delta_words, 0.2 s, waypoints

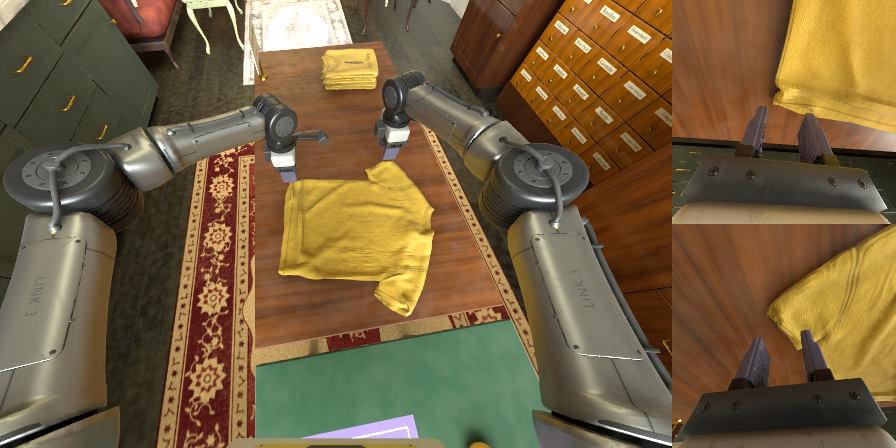R 152 498 488, -1 100 0, 13 0 -99, 41. L -129 501 409, 0 100 -1, 9 -1 -100, 40. Base. Head 0 64. Camera 574, 0 90 44, 100 0 0

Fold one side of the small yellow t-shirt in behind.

R down 1 cw 1 L right 4 away 6 cw 4 B500500500 E496499
